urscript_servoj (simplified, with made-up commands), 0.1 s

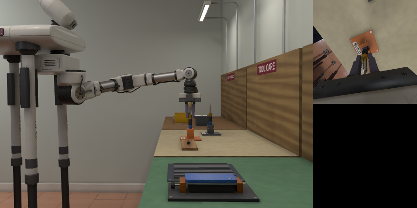R joints -65 99 86 75 82 96 -96, 778 279 128, 0 -1 -100, 100 -6 0, 20. Torso joints 593. Camera 868 -1431 255, -16 99 -4, 99 16 -1
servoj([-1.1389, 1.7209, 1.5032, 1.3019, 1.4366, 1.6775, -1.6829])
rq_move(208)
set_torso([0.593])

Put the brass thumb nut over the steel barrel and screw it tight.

servoj([-1.1365, 1.7121, 1.4919, 1.3009, 1.4500, 1.6889, -1.1870])
rq_move(230)
